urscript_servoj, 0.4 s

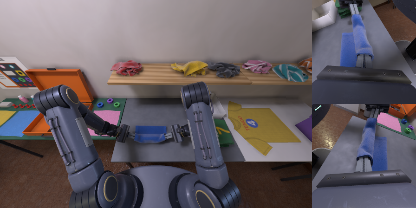R joints -24 62 -45 121 87 73 163, 365 -60 79, 0 82 -58, 92 23 32, 3. L joints 13 46 -15 117 57 53 173, 365 139 78, 0 -82 -58, -92 22 -32, 3. Torso joints 519. Base. Head 0 48. Camera 52 1 771, 67 0 -74, 0 -100 0
servoj([-0.4174, 1.0743, -0.7874, 2.1048, 1.5147, 1.2825, 2.8378]) # right
rq_move(249) # right
servoj([0.2312, 0.7995, -0.2673, 2.0396, 0.9862, 0.9264, 3.0124]) # left
rq_move(247) # left
set_torso([0.519])
set_base([0.000, 0.000, 0.0000])
set_head([0.0020, 0.8368])

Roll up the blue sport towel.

servoj([-0.4550, 0.9736, -0.8272, 2.0267, 1.4275, 1.3386, 2.9494]) # right
rq_move(255) # right
servoj([-0.0322, 0.7869, -0.5565, 1.9533, 1.0854, 1.1997, 3.0119]) # left
rq_move(252) # left
set_head([0.0045, 0.8361])
